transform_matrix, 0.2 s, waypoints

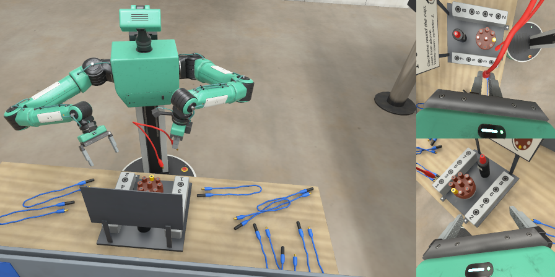R 543 -206 228, 46 33 -82, 58 -82 0, 110. L 650 90 362, -6 -15 -99, -96 29 1, 15. Base. Camera 1588 13 1219, -73 16 -66, 18 98 4
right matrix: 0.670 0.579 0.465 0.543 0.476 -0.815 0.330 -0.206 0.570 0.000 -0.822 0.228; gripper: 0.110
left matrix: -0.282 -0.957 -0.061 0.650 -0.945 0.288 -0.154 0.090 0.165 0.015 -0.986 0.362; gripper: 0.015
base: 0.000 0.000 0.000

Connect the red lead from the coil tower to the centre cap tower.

right matrix: 0.670 0.579 0.465 0.543 0.476 -0.815 0.329 -0.206 0.570 0.001 -0.822 0.228
left matrix: -0.285 -0.956 -0.073 0.638 -0.938 0.293 -0.186 0.053 0.200 0.015 -0.980 0.366; gripper: 0.000
